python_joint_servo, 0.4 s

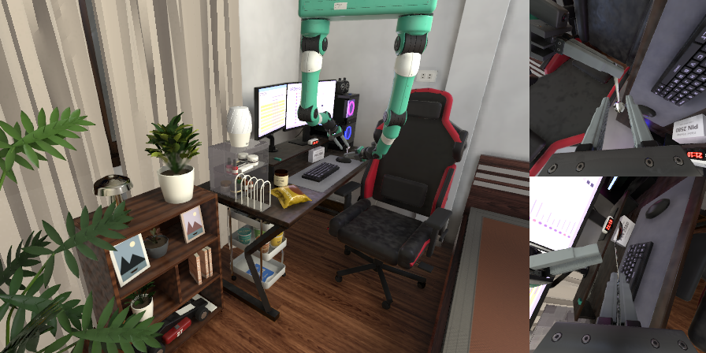R joints -19 -1 40 -51 40 -85, 288 25 844, 59 73 -34, 14 -51 -85, 2. L joints -10 -11 94 29 -51 5, 321 49 891, 48 -46 -74, 3 86 -51, 30. Torso joints 439. Base. Camera -1429 -136 1368, 86 34 -37, 37 -93 1
right.servo_j([-0.323, -0.012, 0.691, -0.892, 0.700, -1.477])
right.gripper.move(0.002)
left.servo_j([-0.180, -0.184, 1.644, 0.502, -0.883, 0.081])
left.gripper.move(0.030)
torso.move(0.439)
base.move(0.000, 0.000, 0.000)

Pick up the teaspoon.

right.servo_j([-0.324, -0.006, 0.675, -0.883, 0.706, -1.490])
right.gripper.move(0.000)
left.servo_j([-0.179, -0.182, 1.635, 0.505, -0.876, 0.076])
torso.move(0.484)
